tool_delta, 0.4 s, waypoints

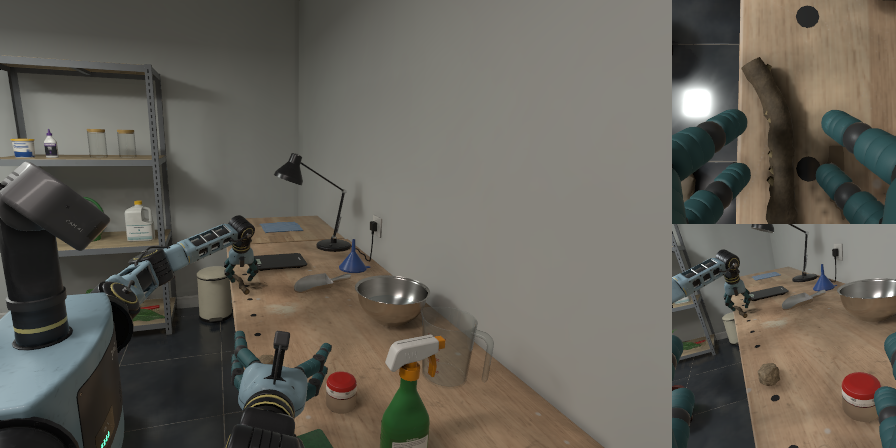R -75 328 529, -4 7 100, 99 15 2, 112, tips 19 -66 131, 19 66 131, -19 66 131, -19 -66 131. L -329 507 1331, -13 89 43, 96 0 29, 42, tips 19 29 131, 19 -29 131, -19 -29 131, -19 28 131. Camera 545, 1 23 97, 100 -2 0

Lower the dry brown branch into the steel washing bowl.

R500500500500500500500 L494500512500500500501t500500499i500500500m500500500r500501500
